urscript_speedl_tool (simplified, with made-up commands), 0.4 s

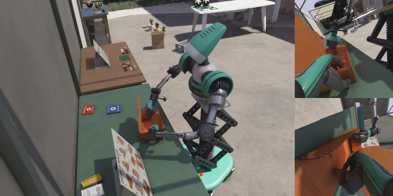R -90 1089 1469, -59 79 -14, 20 -3 -98, 0, tips 16 34 107, 20 48 107, 6 45 63, -10 43 56, -22 42 50. L -8 1081 1236, 22 93 30, 15 27 -95, 38, tips 15 -23 125, 21 -74 126, 4 -79 125, -13 -81 122, -27 -80 109. Base. Camera 1122, -4 53 85, 100 8 0

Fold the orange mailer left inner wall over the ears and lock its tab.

right: speedl(in_tool([-0.004, 0.000, 0.003, 0.00, 0.00, 0.00]), a=5)
right: rq_move(255)
right: set_thumb([0.000, 0.000, 0.000])
right: set_index([0.000, 0.000, 0.000])
right: set_middle([0.000, 0.000, 0.000])
right: set_ring([0.000, 0.000, 0.000])
right: set_little([0.000, 0.000, 0.000])
left: speedl(in_tool([0.004, 0.009, 0.006, -0.13, 0.23, -0.06]), a=5)
left: rq_move(255)
left: set_thumb([0.011, -0.086, -0.039])
left: set_index([0.001, 0.054, -0.016])
left: set_middle([0.000, 0.030, -0.007])
left: set_ring([0.001, 0.011, -0.003])
left: set_little([0.000, 0.008, 0.000])
set_base([0.000, 0.000, 0.000])
